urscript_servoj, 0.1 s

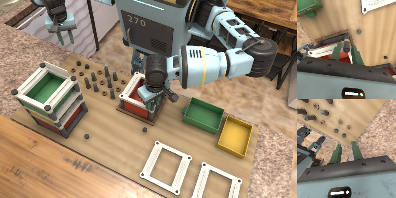R joints 109 65 -82 131 -79 99 -158, 333 -276 187, 0 0 -100, 71 -71 0, 31. L joints 120 43 -107 111 -80 81 -54, 431 193 144, 0 0 -100, 87 -48 0, 31. Torso joints 495. Base. Camera 851 343 845, -52 -21 -83, -44 90 5
servoj([1.9006, 1.1413, -1.4284, 2.2919, -1.3828, 1.7232, -2.7614]) # right
rq_move(184) # right
servoj([2.1014, 0.7477, -1.8617, 1.9346, -1.3919, 1.4214, -0.9354]) # left
rq_move(184) # left
set_torso([0.495])
set_base([0.000, 0.000, 0.0000])

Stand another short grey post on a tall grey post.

servoj([1.9031, 1.0362, -1.4504, 2.2793, -1.3670, 1.7377, -2.5934]) # right
servoj([2.1516, 0.7585, -1.8546, 1.9278, -1.3456, 1.4529, -0.9523]) # left
set_base([0.000, 0.000, 0.0004])
